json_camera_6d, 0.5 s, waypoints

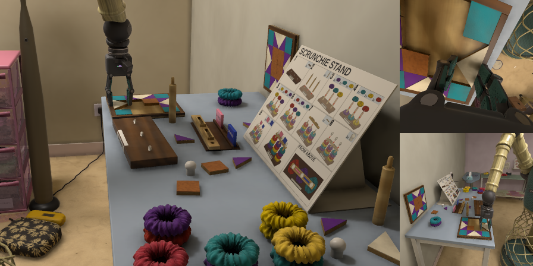R -266 -113 1501, -3 93 36, -96 7 -27, 49. Base. Camera 474, 3 -93 -36
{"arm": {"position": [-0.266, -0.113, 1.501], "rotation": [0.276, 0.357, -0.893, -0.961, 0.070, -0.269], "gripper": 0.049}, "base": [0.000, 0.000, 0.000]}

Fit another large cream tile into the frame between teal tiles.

{"arm": {"position": [-0.266, -0.113, 1.501], "rotation": [0.275, 0.357, -0.893, -0.961, 0.070, -0.269], "gripper": 0.064}, "base": [0.000, 0.000, 0.000]}
